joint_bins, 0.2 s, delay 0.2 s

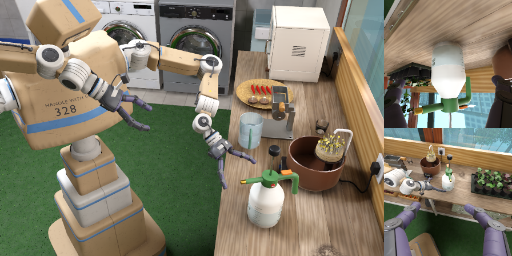R joints 149 7 -120 100 -20 12 -120, 440 78 453, 44 63 -64, 82 -57 0, 83, tips 0 -61 146, 0 39 147. L joints 68 59 -87 106 -23 -54 21, 556 380 139, 80 15 -58, -18 98 1, 126, tips 0 87 138, 0 -87 139. Torso joints 452. Camera 1223 -323 1081, -64 47 -61, 59 81 -1

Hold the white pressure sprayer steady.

128 128 128 128 128 128 128 153 128 128 128 128 126 128 128 128 128 128 128 128 128 255 128 128 128 128 128 128 128
